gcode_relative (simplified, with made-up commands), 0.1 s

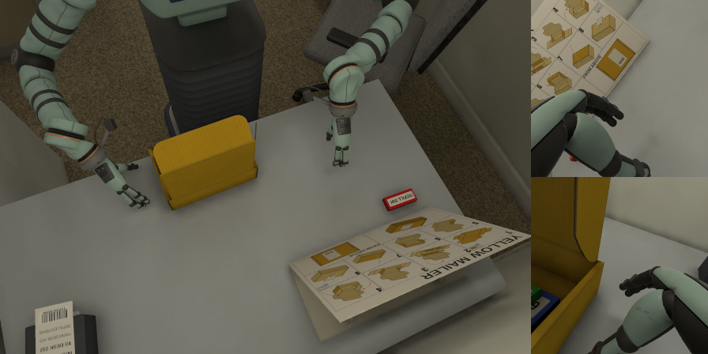R 438 -302 865, 1 50 -87, 100 -1 0, 81, tips 13 -11 103, 18 89 104, 4 90 105. L 524 184 891, 0 0 -100, -99 14 0, 60, tips 13 -3 105, 18 -76 105, 4 -76 105. Base. Camera 844 -183 1760, -33 19 -93, 36 93 6

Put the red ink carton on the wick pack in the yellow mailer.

T2 G91 G1 X16.4 Y13.7 Z-2.0 A0.1 B0.0 C1.1 S60.4
